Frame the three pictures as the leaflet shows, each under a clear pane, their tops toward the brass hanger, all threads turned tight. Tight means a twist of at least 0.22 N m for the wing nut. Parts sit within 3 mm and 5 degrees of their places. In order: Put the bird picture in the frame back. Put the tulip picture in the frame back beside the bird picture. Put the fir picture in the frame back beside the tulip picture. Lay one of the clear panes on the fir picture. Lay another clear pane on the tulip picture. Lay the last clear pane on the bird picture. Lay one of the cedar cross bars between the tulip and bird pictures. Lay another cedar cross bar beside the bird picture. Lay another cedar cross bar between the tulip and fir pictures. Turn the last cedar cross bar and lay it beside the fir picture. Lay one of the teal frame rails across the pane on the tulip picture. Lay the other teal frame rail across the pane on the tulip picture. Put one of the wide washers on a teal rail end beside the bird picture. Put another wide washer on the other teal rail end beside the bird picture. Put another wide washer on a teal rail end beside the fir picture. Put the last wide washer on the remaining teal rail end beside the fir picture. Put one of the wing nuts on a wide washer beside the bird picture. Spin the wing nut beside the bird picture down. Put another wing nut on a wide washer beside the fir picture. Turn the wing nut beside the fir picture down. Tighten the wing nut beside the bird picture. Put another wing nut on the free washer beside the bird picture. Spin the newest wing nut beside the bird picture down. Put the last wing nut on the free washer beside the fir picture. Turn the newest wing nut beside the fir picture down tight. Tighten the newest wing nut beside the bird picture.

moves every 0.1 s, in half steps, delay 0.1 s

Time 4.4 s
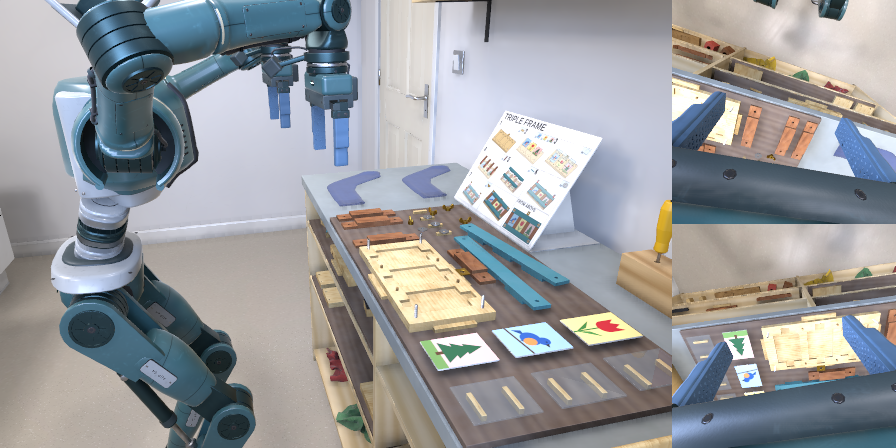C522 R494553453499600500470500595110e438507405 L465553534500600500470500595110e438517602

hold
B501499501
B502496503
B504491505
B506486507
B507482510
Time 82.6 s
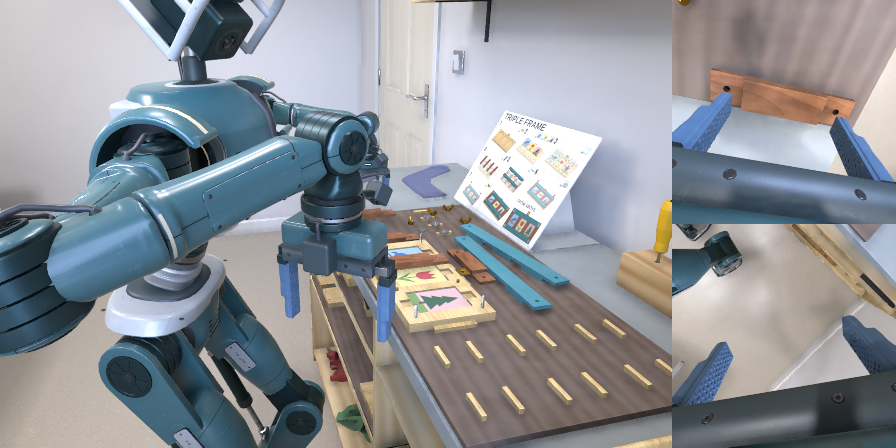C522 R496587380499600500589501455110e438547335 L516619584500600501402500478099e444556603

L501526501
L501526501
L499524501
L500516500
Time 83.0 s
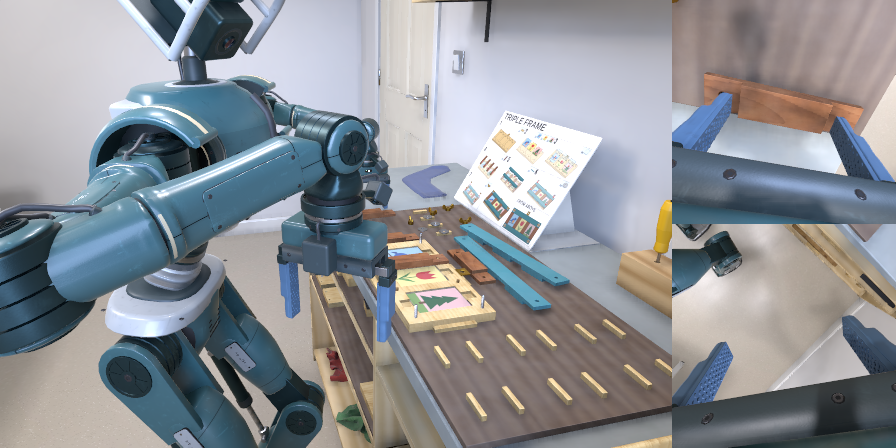C522 R496587380499600500589501455110e438547335 L516624584500600502402500478099e445555603

L500508500
hold
hold
L500500500499500499482
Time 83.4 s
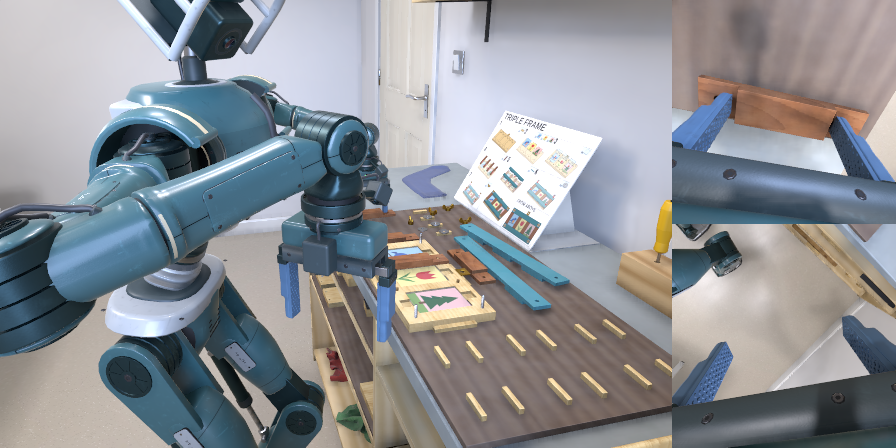C522 R496587380499600500589501455110e438547335 L516626584500600502402500478099e445555603

hold
L500500500500500500500
hold
hold
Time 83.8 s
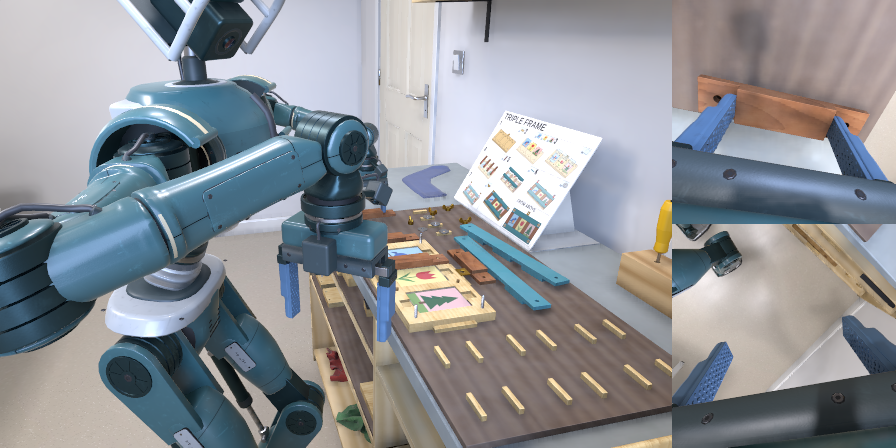C522 R496587380499600500589501455110e438547335 L516626584500600502402501478090e444555603

hold
L499482499
L500464497
L502444485e499510499
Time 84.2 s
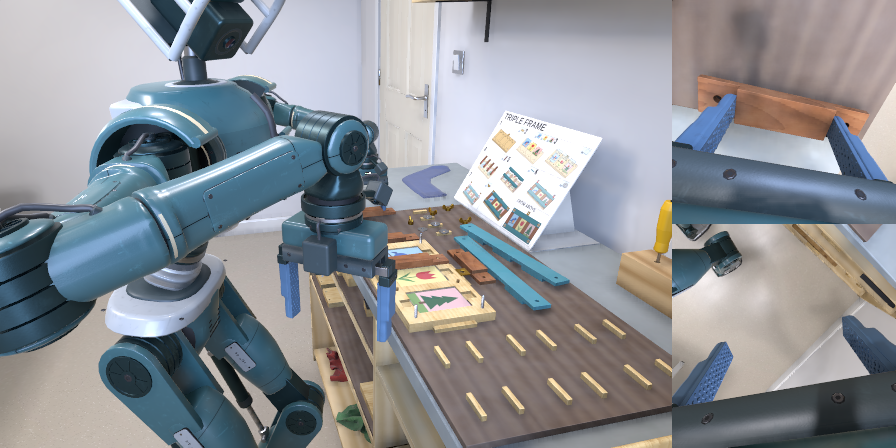C522 R496587380499600500589501455110e438547335 L516622584501600502402501478090e444556603

L506436468
L515454438
L519480410
L521494398
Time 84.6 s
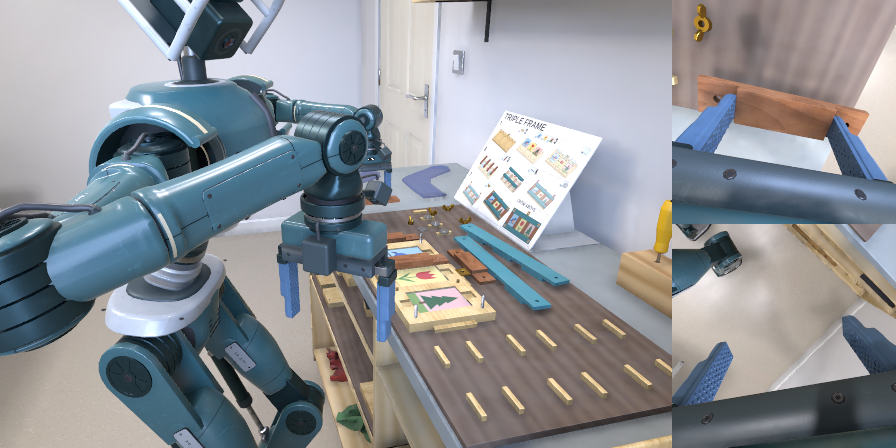C522 R496587380499600500589501455110e438547335 L518613571501600502403501478090e451554603

L521498395
L520500393
L522500392
L523498394
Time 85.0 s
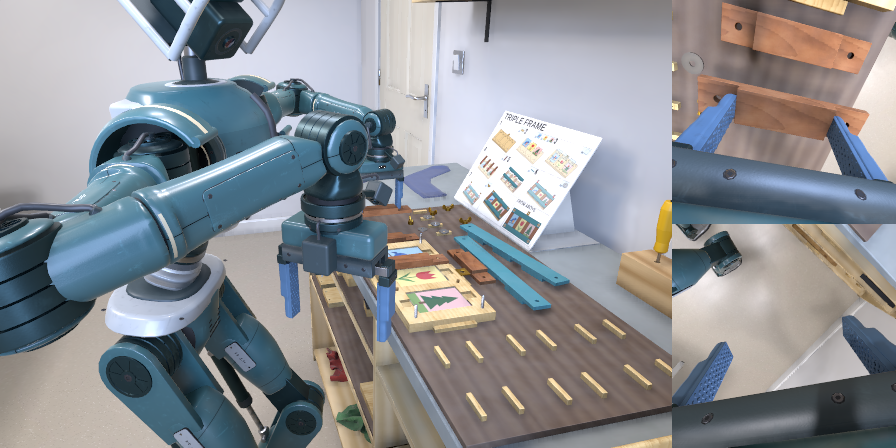C522 R496587380499600500589501455110e438547335 L523613547500600502402501478090e472547601

L523498396e603464456
L520500402e596466449
L519500413e582474448
L513506443
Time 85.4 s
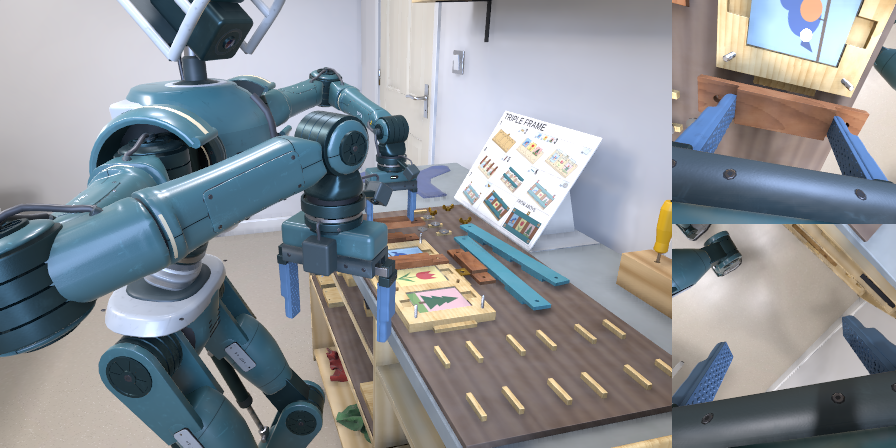C522 R496587380499600500589501455110e438547335 L528613526500600501402501478090e494540590

L506510473
L503508492
L501504499499500499500
hold
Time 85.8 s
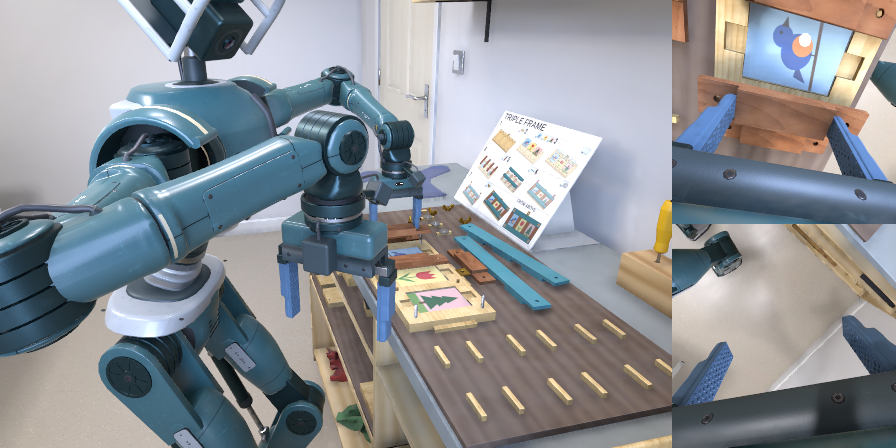C522 R496587380499600500589501455110e438547335 L529614522501600500402501478090e497540588

L499500501
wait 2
L501502499
L501504499
L501504501
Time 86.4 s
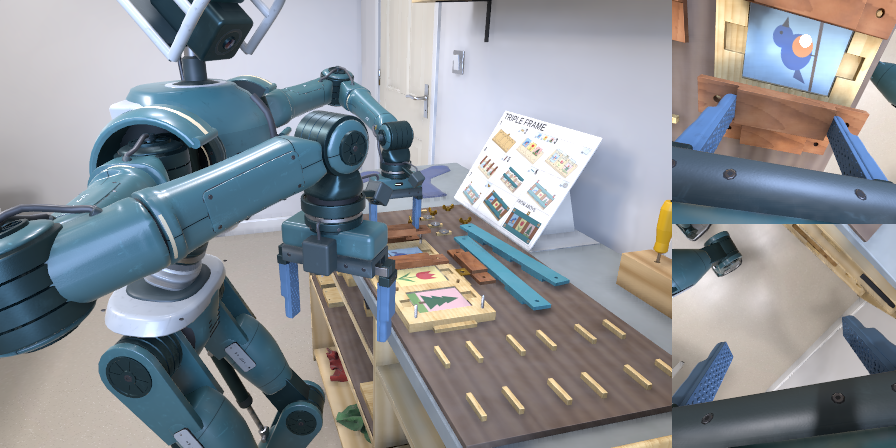C522 R496587380499600500589501455110e438547335 L529615522501600500402501478090e497540588

L501504501
L500506500
L500508500
L500508500
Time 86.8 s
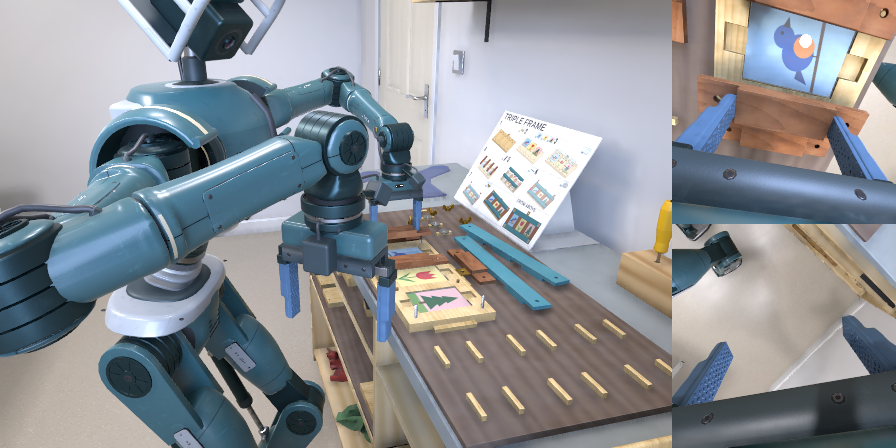C522 R496587380499600500589501455110e438547335 L529616522501600500402501478090e497540587

L500512500
L500516500
L500516500
L500516500
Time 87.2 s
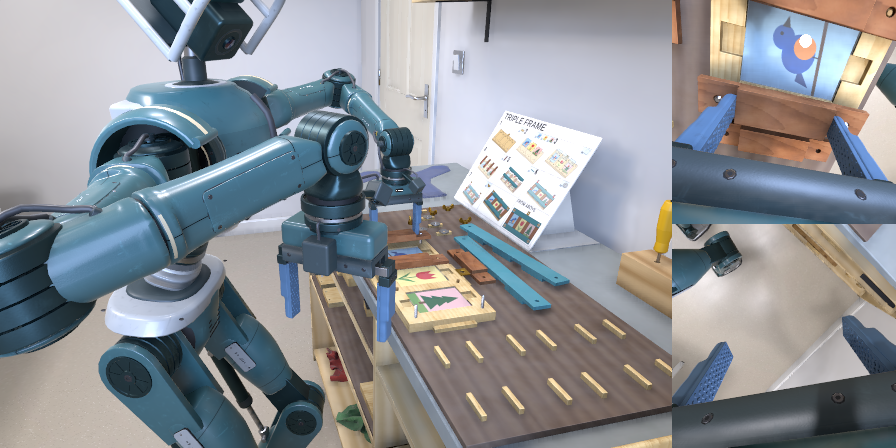C522 R496587380499600500589501455110e438547335 L529619522501600500402501478090e498541587

L500516500
L500514500
hold
L500502500
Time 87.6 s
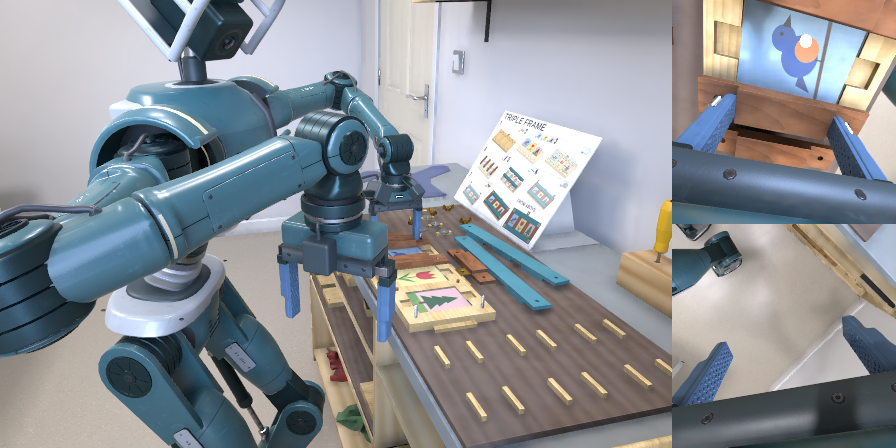C522 R496587380499600500589501455110e438547335 L529622522501600500402501478090e498542587

hold
hold
L500500500500500500510
L500500500500500500506
hold
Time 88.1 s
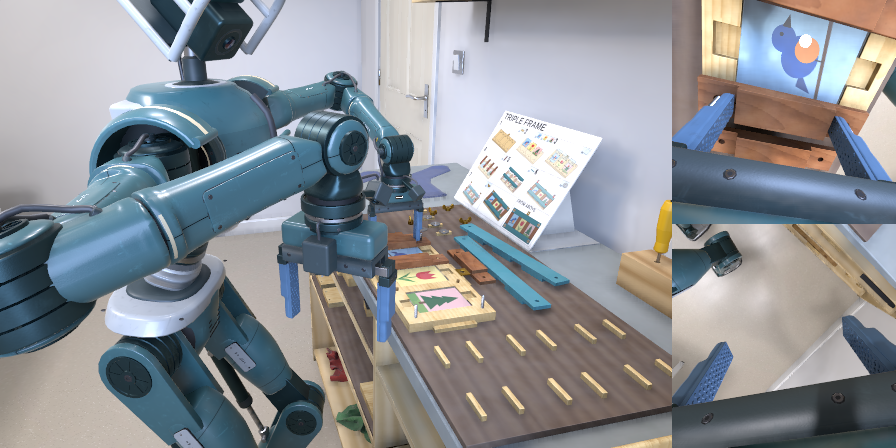C522 R496587380499600500589501455110e438547335 L529622522501600500402501478098e498543587

hold
hold
hold
L500488500
L499472501
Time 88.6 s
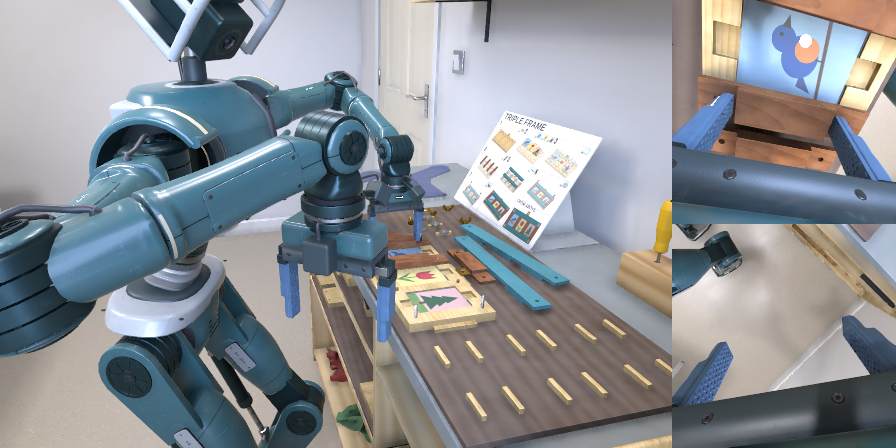C522 R496587380499600500589501455110e438547335 L529621522501600500402501478096e498542587

L498458510
L495454521500500500503
L489470548
L485490567
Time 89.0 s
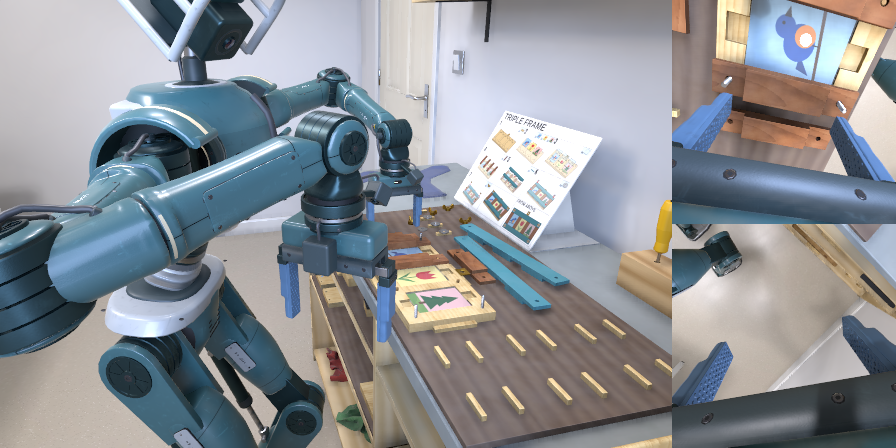C522 R496587380499600500589501455110e438547335 L528613528501600500402501478099e491541592

L487510563
L490524546501500501500
L494530524
L500528508
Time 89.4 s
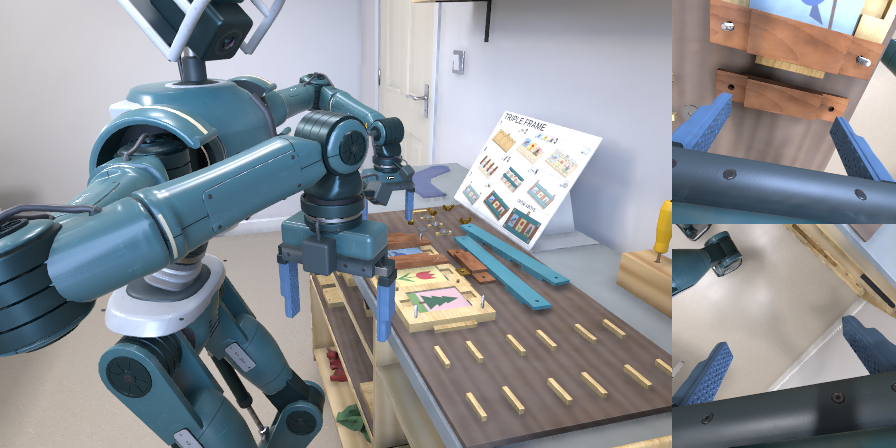C522 R496587380499600500589501455110e438547335 L525617538501600501402501478099e482545597

L501518501
hold
hold
hold
L500510500e504494496
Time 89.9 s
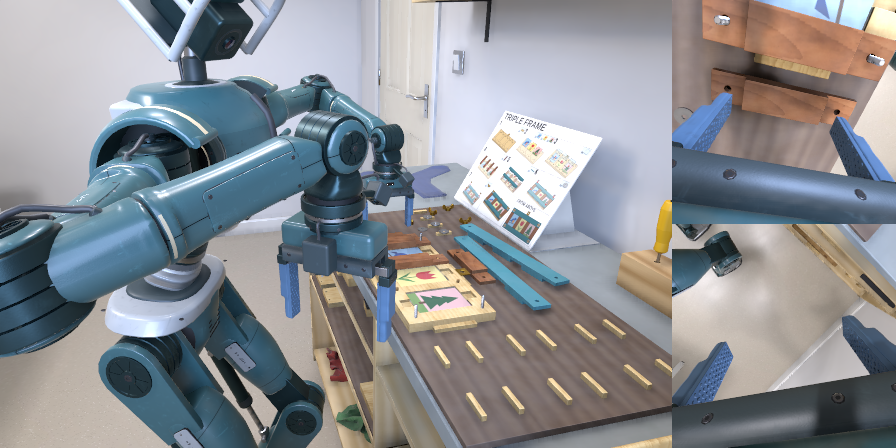C522 R496587380499600500589501455110e438547335 L525619538500600501402501478099e482545597

L500520500
L500526500
L500528500
L500524500
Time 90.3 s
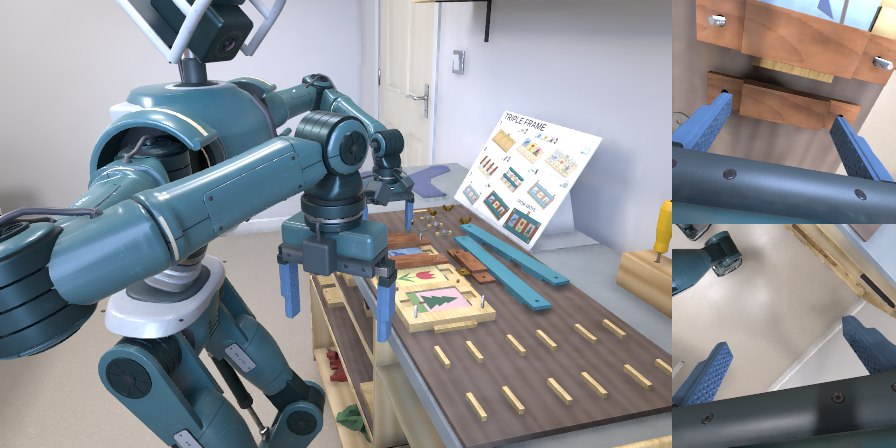C522 R496587380499600500589501455110e438548335 L525624538500600501402500478099e484545596

L500516500
L500508500
hold
hold
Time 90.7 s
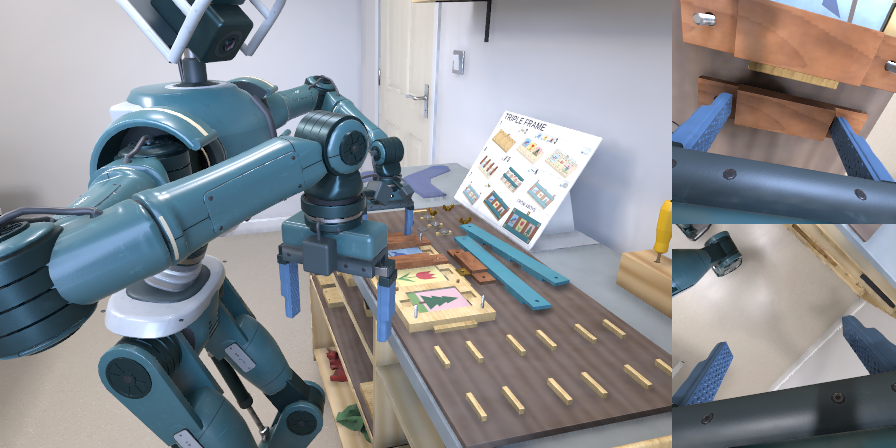C522 R496587380499600500589501455110e438548335 L525626538500600501402501478099e485546596

L500500500500500500482
hold
hold
hold
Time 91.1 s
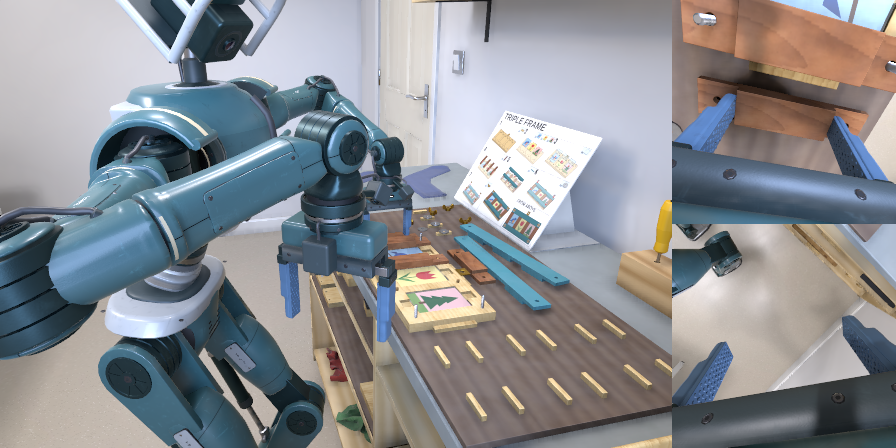C522 R496587380499600500589501455110e438548335 L525626538500600501402501478090e485546596

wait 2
L500484500
L500466497
L502444487
L504434472
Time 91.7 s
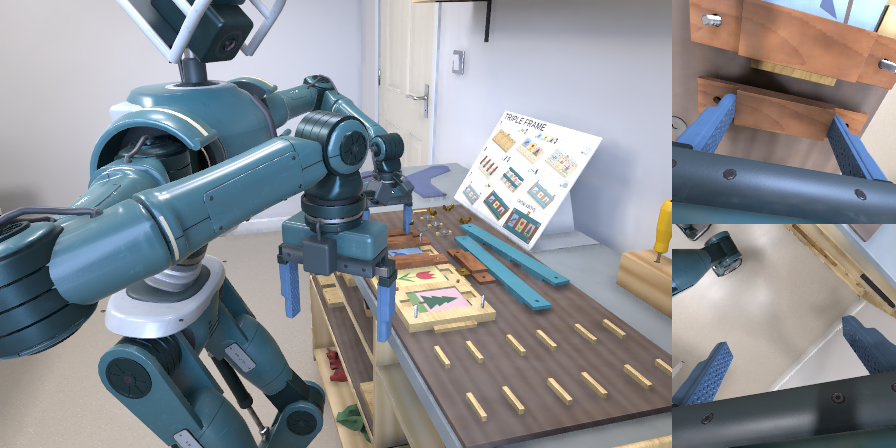C522 R496587380499600500589501455110e438548335 L526621537501600501402501478090e484544596

L510452442
L519478416
L522494402e592472431
L521498398e586474425
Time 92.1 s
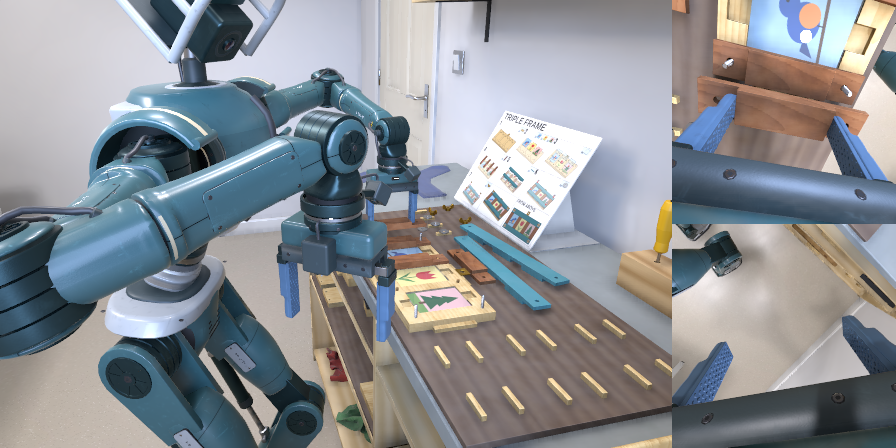C522 R496587380499600500589501455110e438547335 L529613523500600501402500478090e499539586

L520498396
L520500396
L521500395
L521498395499502499500
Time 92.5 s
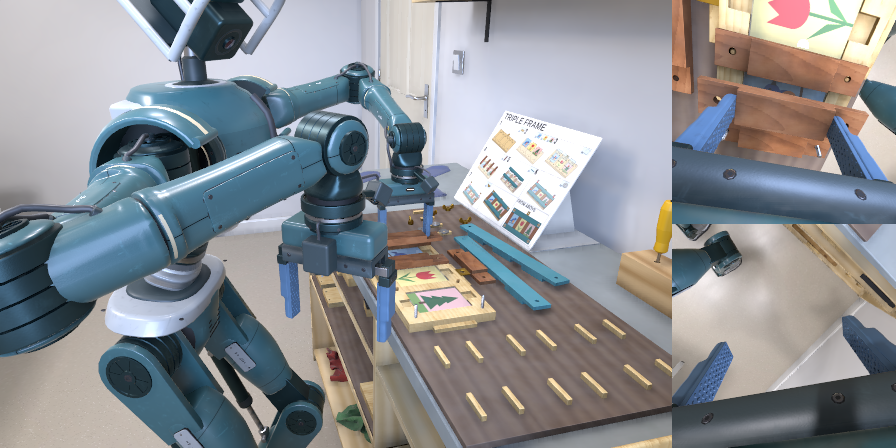C522 R496587380499600500589501455110e438547335 L533613500500600501402500478090e515537567

L523498396e546496408
L521502401e538498407
L516510416499500499500e527506422
L512520438e519516440
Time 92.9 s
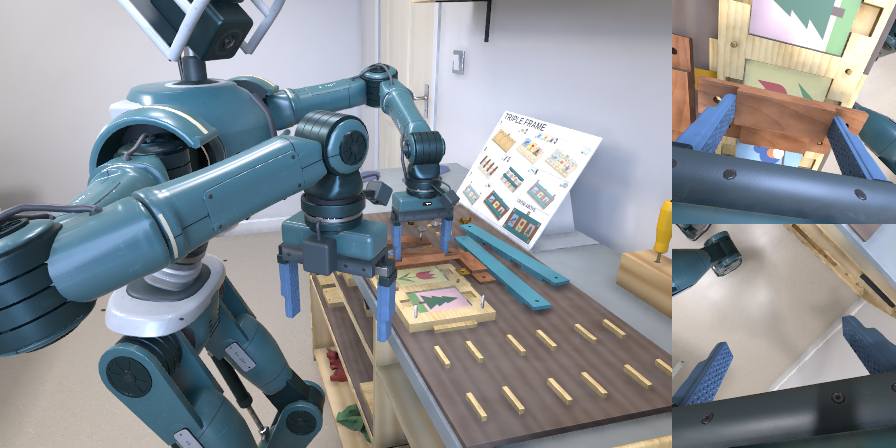C522 R496587380499600500589501455110e438547335 L538613478500600500402500479090e524537547

L509530468e510516467
L505532490
L500522500499500499500
hold
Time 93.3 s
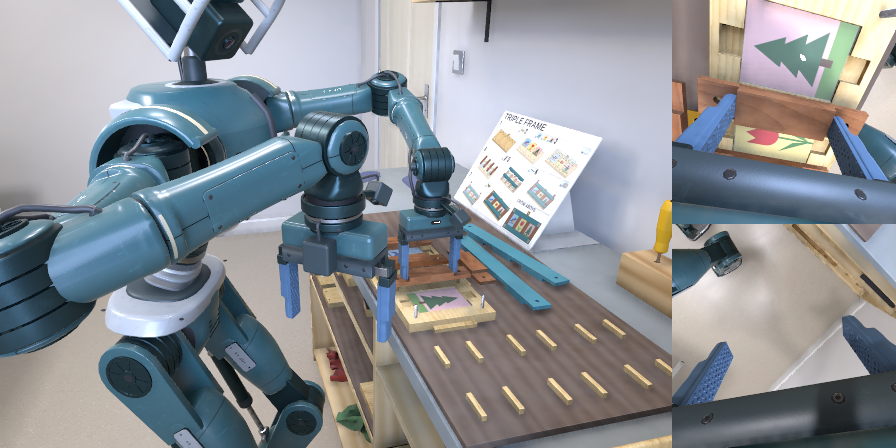C522 R496587380499600500589501455110e438547335 L539619472500600500402500479090e526540542

hold
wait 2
L499502501
L499504501
L499506501
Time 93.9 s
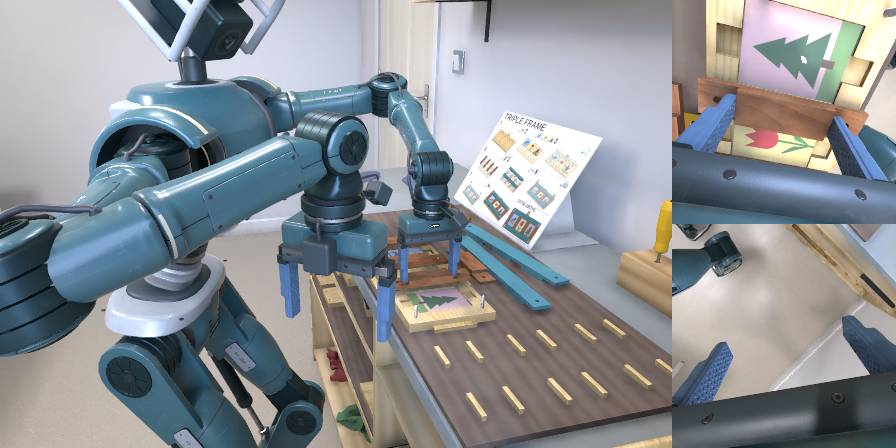C522 R496587380499600500589501455110e438547335 L539620472501600499402501479090e526540542

L500506500
L500508500
L500510500
L500510500
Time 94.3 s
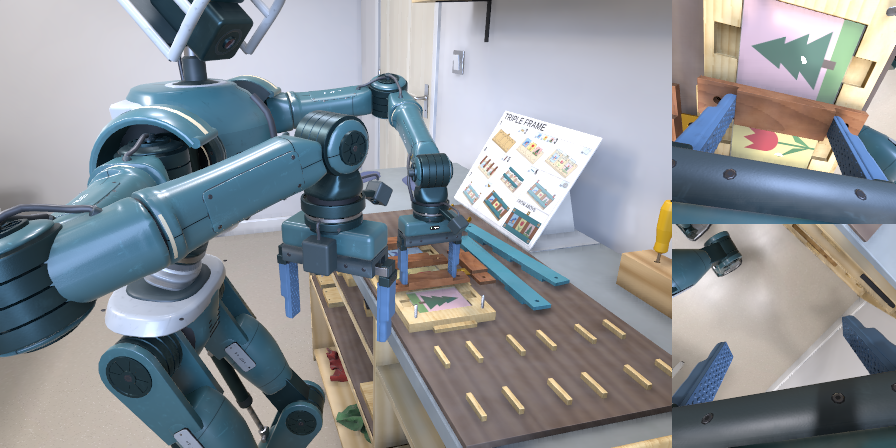C522 R496587380499600500589501455110e438547335 L539621472501600499402501479090e526541542

hold
L500502500
hold
hold
L500502500500500500510
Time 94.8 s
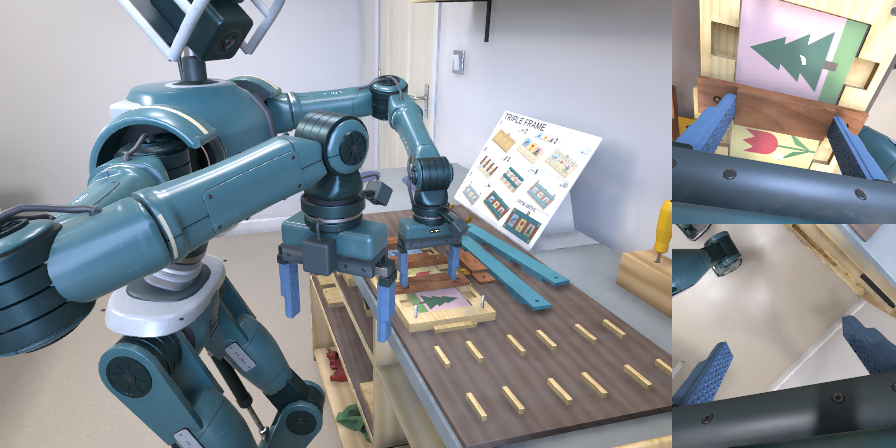C522 R496587380499600500589501455110e438547335 L539622472500600499402500479090e526542542

L500502500500500500507
hold
hold
hold
hold
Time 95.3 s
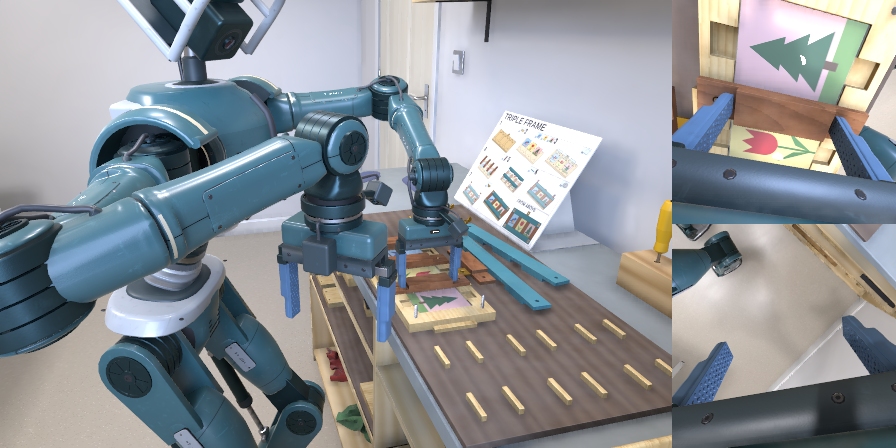C522 R496587380499600500589501455110e438547335 L539623472500600499402500479097e526542542

L500482500
L500464500500498500500
L504456504500492500500
L508458509500486500503
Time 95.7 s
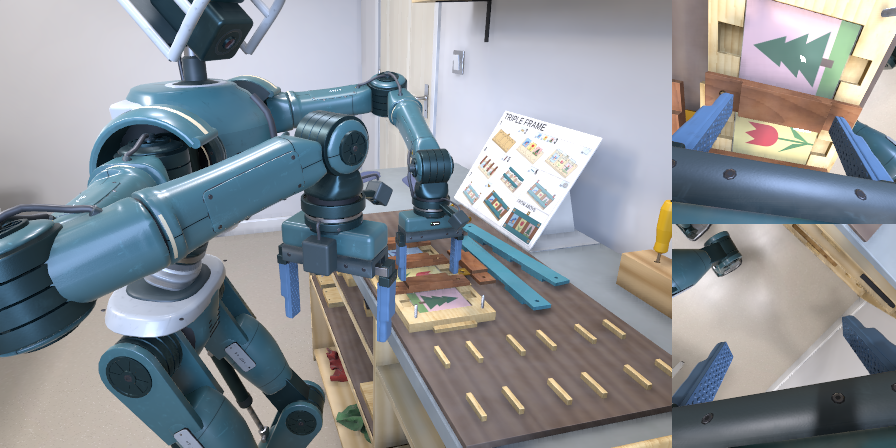C522 R496587380499600500589501455110e438547335 L539616472500600500403500476097e526539543

L516472515500478500500
L520490520500468500500
L523500523500464500500
L524500524500464500500
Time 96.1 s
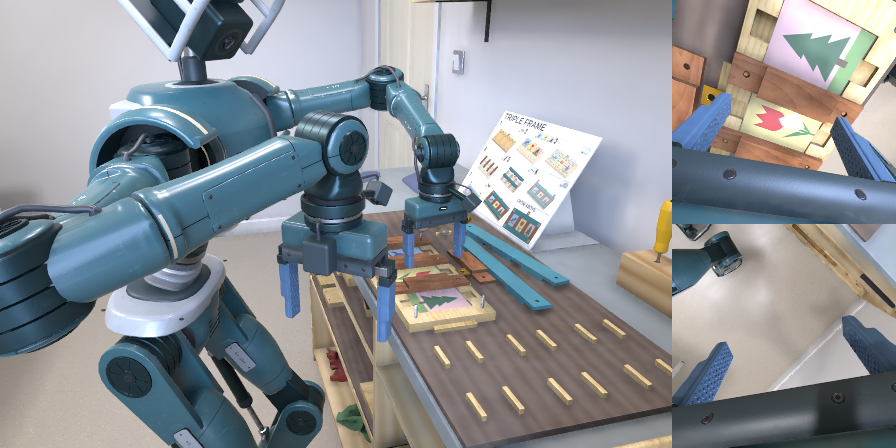C522 R496587380499600500589501455110e438547335 L543613476500600500410500456100e524537547

L524500524500462500500
L524500524500462500500
L524500524500462500500
L523500525500464500500
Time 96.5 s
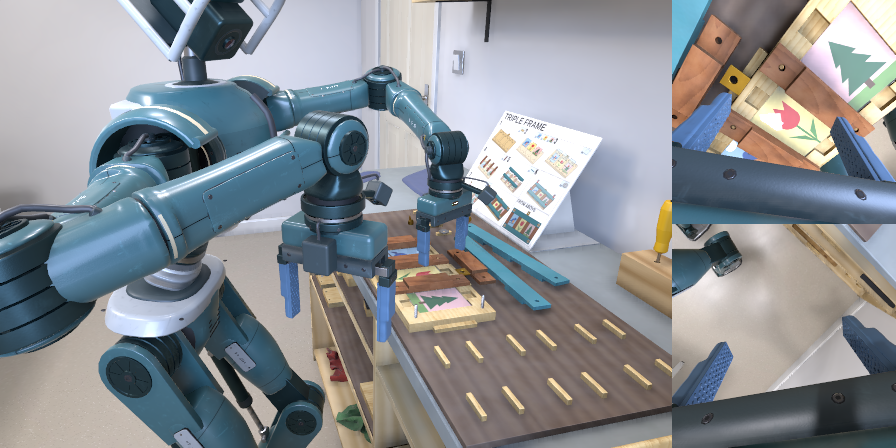C522 R496587380499600500589501455110e438547335 L549613481500600500427500432100e523537550

L524500524499464499500
L524500524499462499500
L524500524500464500500e497496508
L524500524500464500500e495492510
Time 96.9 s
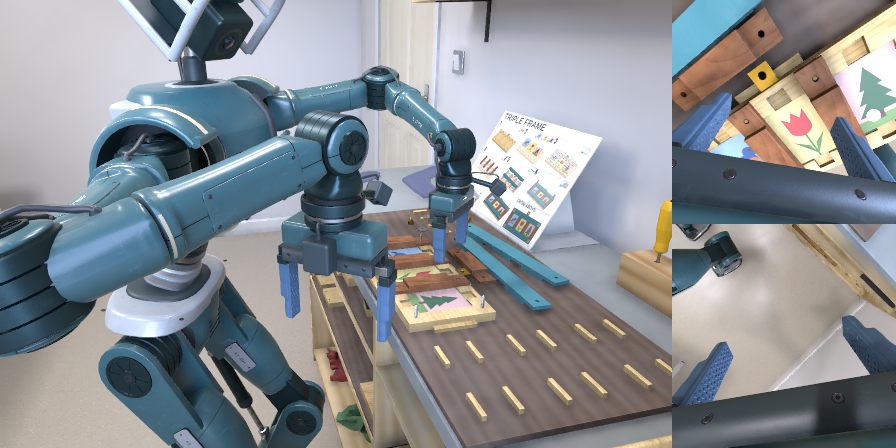C522 R496587380499600500589501455110e438547335 L554613487501600500449500414100e522537553

L524500524500464500500
L524500524500462500500
L524500524500462500500
L524500524500464500500
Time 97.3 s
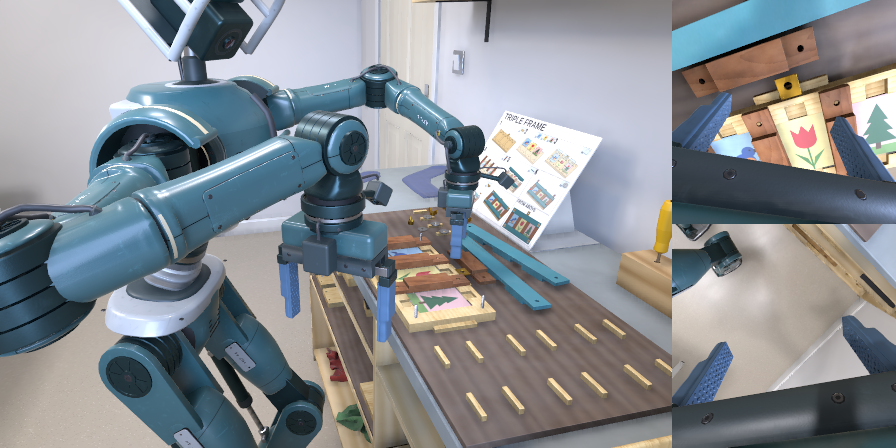C522 R496587380499600500589501455110e438547335 L559613492501600500475500403100e522537555

L524500524500464500500
L524500524500462500500
L524500524499464499500
L523500523499464499500
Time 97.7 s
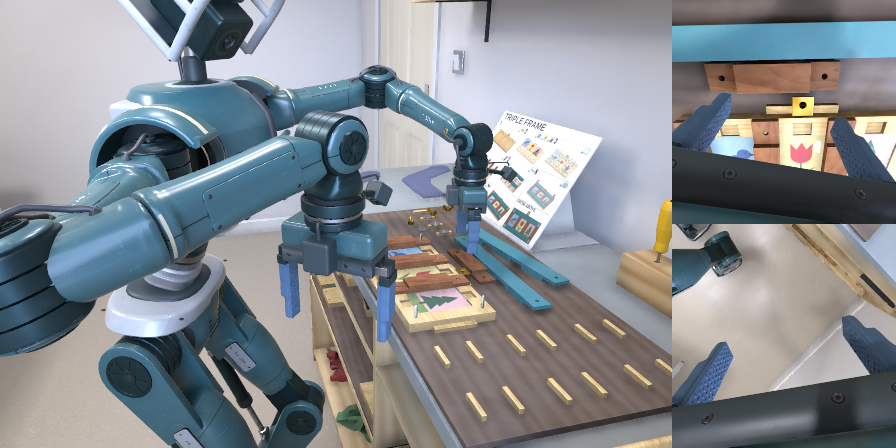C522 R496587380499600500589501455110e438547335 L565613498501600499504499400100e521537557

L519508521500470500500
L515518516500478500500
L509528508500488500500
L504532502
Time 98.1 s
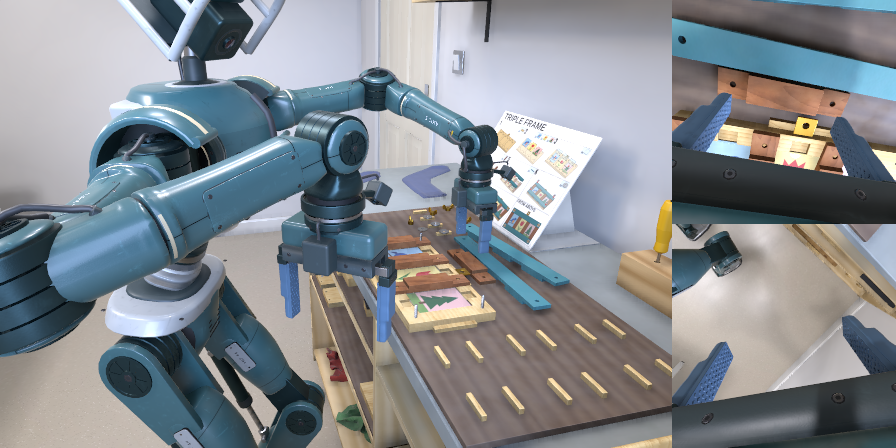C522 R496587380499600500589501455110e438547335 L568616501501600499521499402100e521540557

L500522500
hold
hold
L499510499
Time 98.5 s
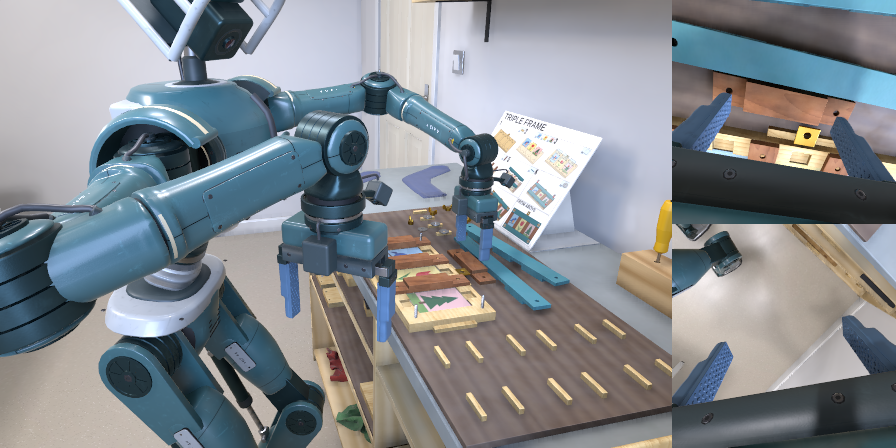C522 R496587380499600500589501455110e438547335 L568619501501600500521499402100e521541557

L499522499
L499530499501500501500
L499530499
L499524499
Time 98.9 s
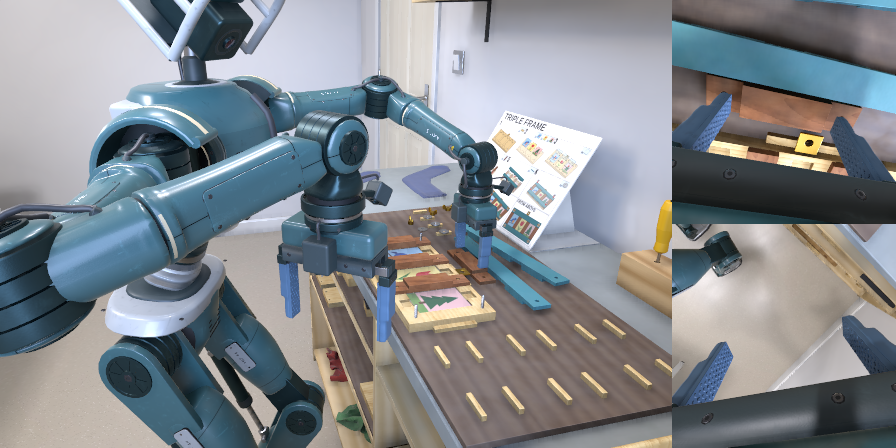C522 R496587380499600500589501455110e438547335 L568625501500600500521500402100e522544555

L499518499
hold
L500502500
L500500500500500500481
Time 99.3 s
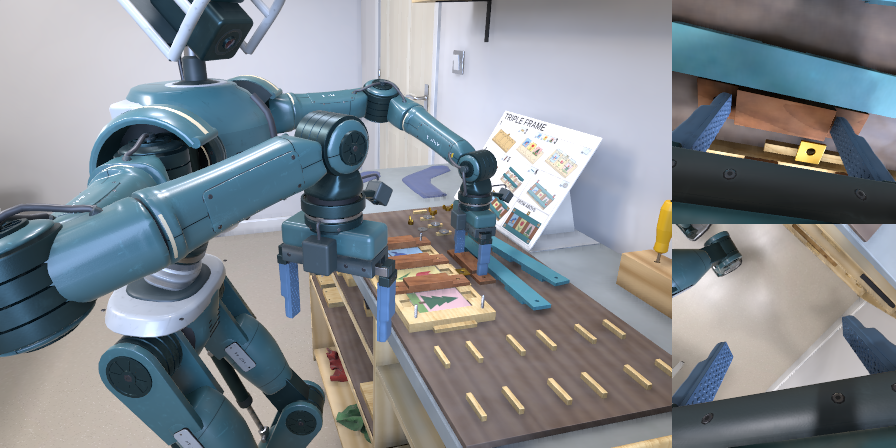C522 R496587380499600500589501455110e438547335 L567627501500600500521500402100e522545555

hold
hold
hold
hold
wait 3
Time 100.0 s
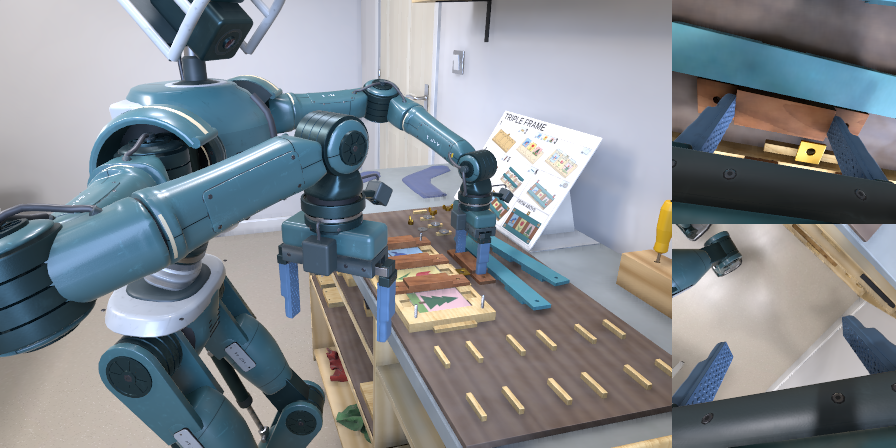C522 R496587380499600500589501455110e438547335 L567627501500600500521500402090e522545555

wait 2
L500484500
L500464500
L497442494500504500500
L494434487500510500500e496464501
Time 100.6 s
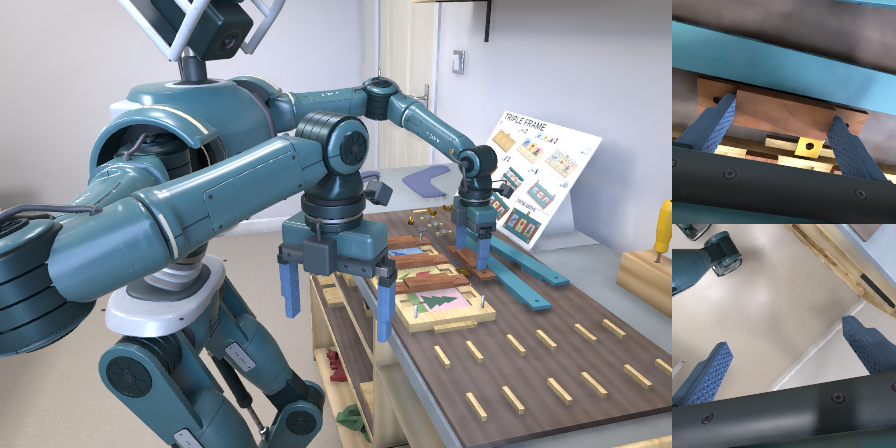C522 R496587380499600500589501455110e438547335 L567622501500600500521500402090e522542556

L490452477500520500500e499470493
L483478467500530503500
L482494459500534500500
L481498455500536500500
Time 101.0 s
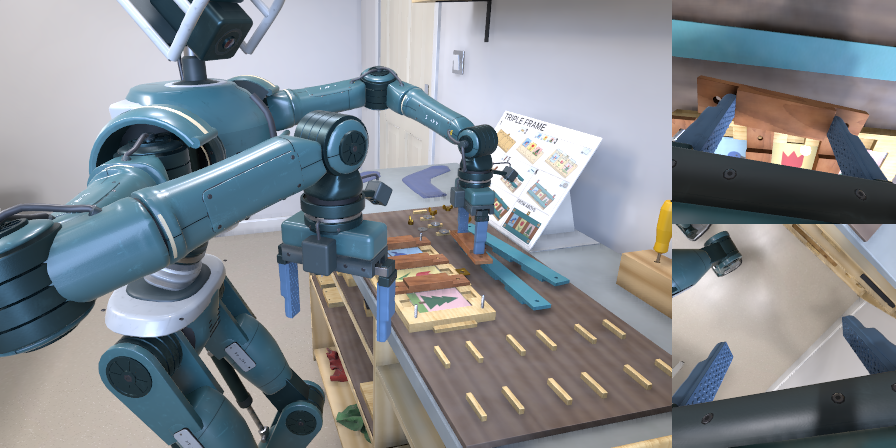C522 R496587380499600500589501455110e438547335 L565613495500600500503500400090e522538553

L480500454500536500500
L480500456500536500500
L481500458500536500500
L481500458499538501500
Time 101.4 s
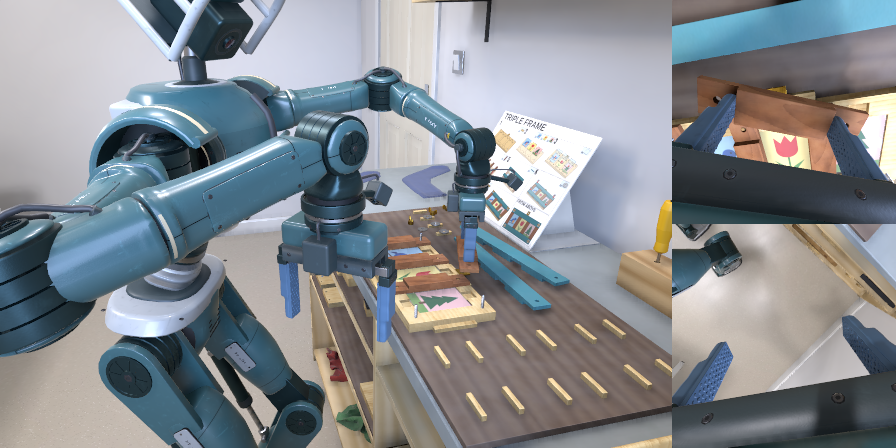C522 R496587380499600500589501455110e438547335 L560613485500600500475500403090e524538547

L480500456497536500500
L481500455499536499500
L481500455500536500500
L480500456500536500500
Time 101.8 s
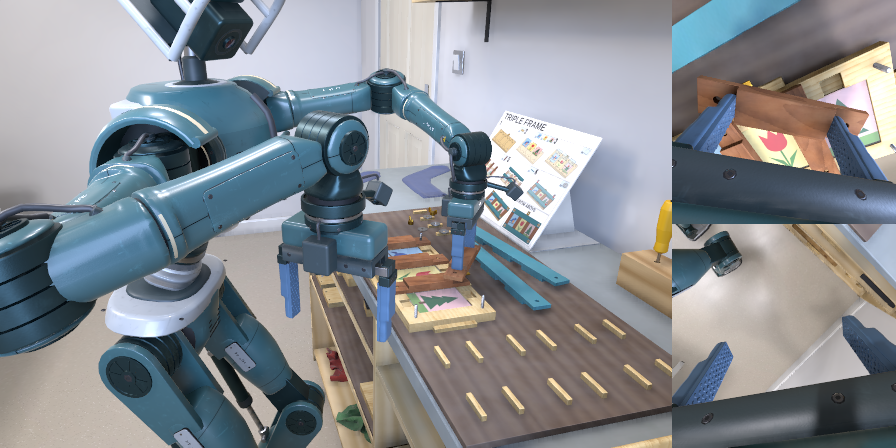C522 R496587380499600500589501455110e438547335 L556613475500600499449499414090e526539541

L480500456500536500500
L480500456500538500500
L480500456500538500500
L480500456499536499500
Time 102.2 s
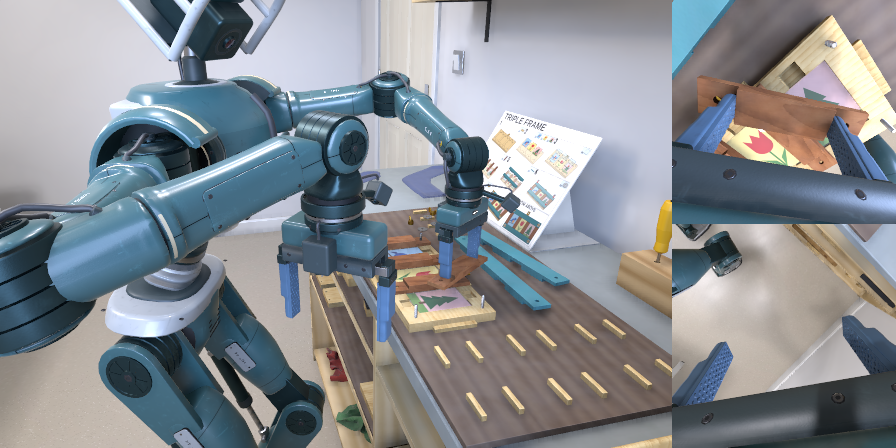C522 R496587380499600500589501455110e438547335 L552613465500600499427499432090e527540534

L481500455499536499500e502498463
L483500457500536500500e501498462
L481500458500536500500
L480500456500536500500
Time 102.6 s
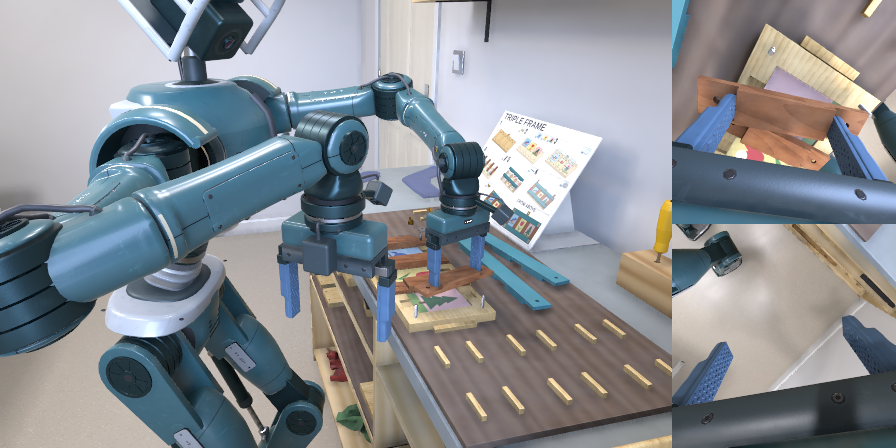C522 R496587380499600500589501455110e438547335 L548613456500600499411499455090e528540526

L481500461500534500500
L485502468499528499500
L493508480499516499500
L496514490500508500500
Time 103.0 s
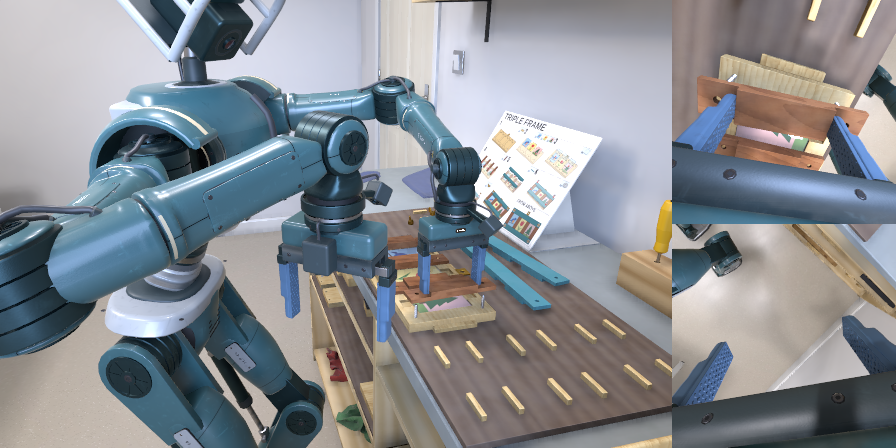C522 R496587380499600500589501455110e438547335 L544614448500600498403500477090e528541520

hold
L500504500
hold
hold
L501500501
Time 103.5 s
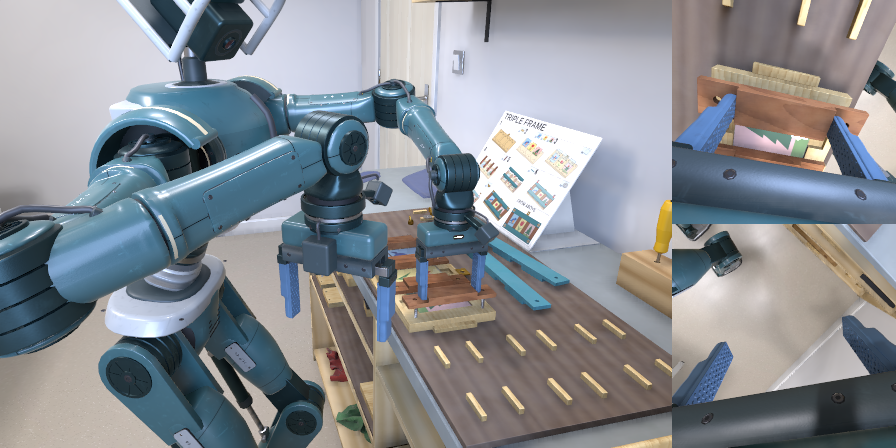C522 R496587380499600500589501455110e438547335 L544615447500600498402500479090e528542519

L501502501
L501504501
L501506501
L500506500
L500506500
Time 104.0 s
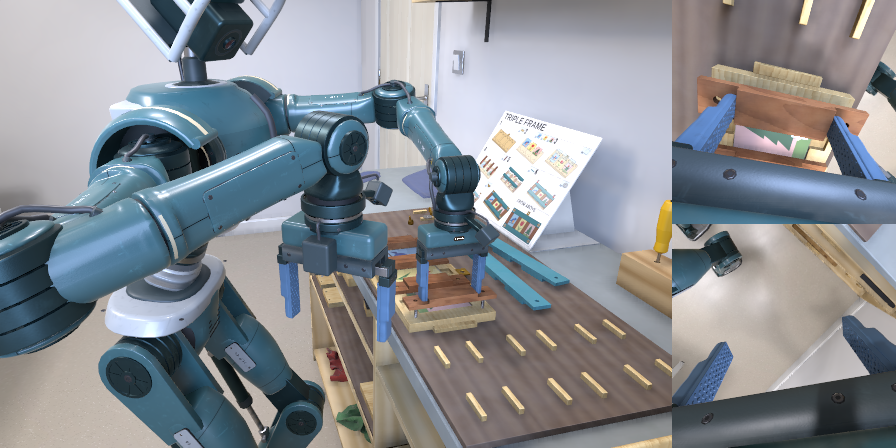C522 R496587380499600500589501455110e438547335 L544616447500600498402499479090e528542520

L500512500
L500520500
L499520501
L499518501
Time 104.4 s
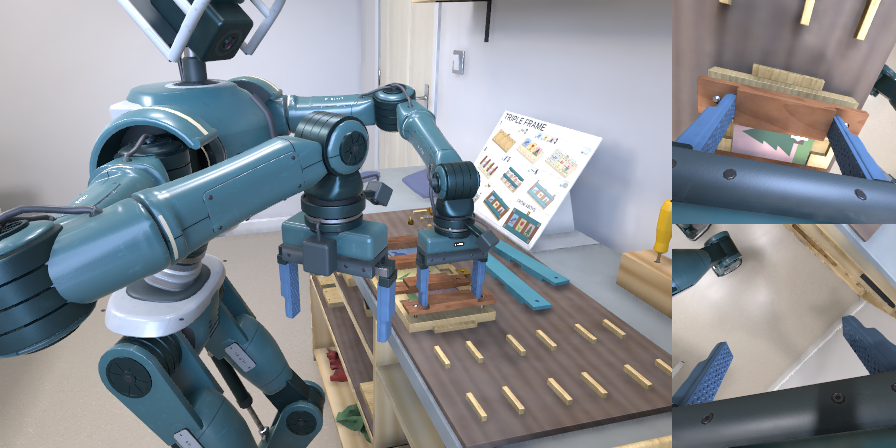C522 R496587380499600500589501455110e438547335 L544620447500600498402500478090e528544519

L500516500
L500516500
L500510500
hold
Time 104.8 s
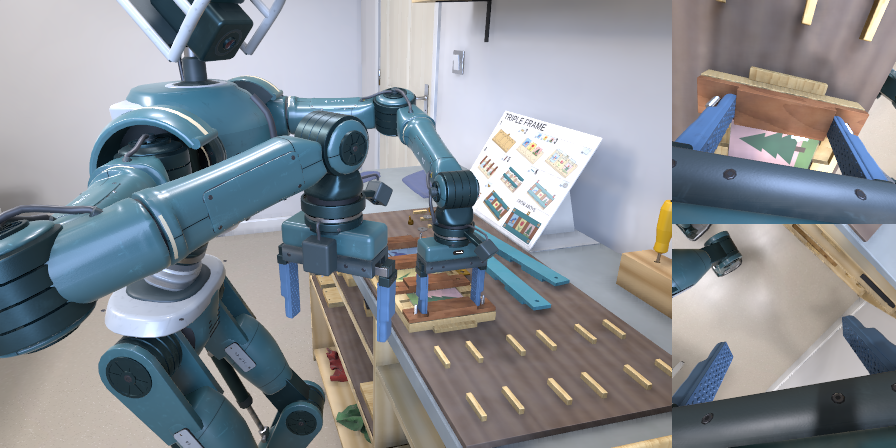C522 R496587380499600500589501455110e438547335 L544623447500600498402499479090e528546519

L499502501501500499500
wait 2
L500502500500500500510
L500502500500500500507
hold
